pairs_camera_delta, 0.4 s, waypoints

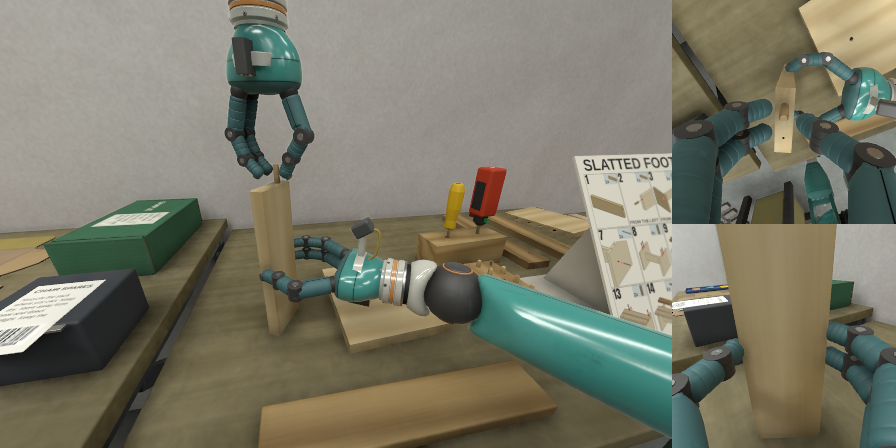R -76 58 365, -95 -12 29, 31 -36 88, 63, tips 0 -41 145, 12 39 146, -12 39 146. L -85 -78 324, -2 90 43, 95 15 -28, 19, tips 0 19 145, 12 -18 147, -12 -17 146. Base. Head 0 22. Camera 1068, 0 -93 -38

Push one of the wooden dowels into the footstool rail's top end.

R: position x=+0 y=+3 z=+0 rotation rx=-0.4 ry=+0.1 rz=-0.1 grip=-15 thumb thumb_x=+0 thumb_y=+50 thumb_z=-22 index index_x=+0 index_y=-45 index_z=-16 middle middle_x=+0 middle_y=-44 middle_z=-15 | L: position x=-4 y=-23 z=-5 rotation rx=+0.0 ry=-0.7 rz=+0.2 grip=+1 thumb thumb_x=+0 thumb_y=+0 thumb_z=+0 index index_x=+0 index_y=+0 index_z=+0 middle middle_x=+0 middle_y=+1 middle_z=+0 | head pan=+0.2 tilt=-0.1
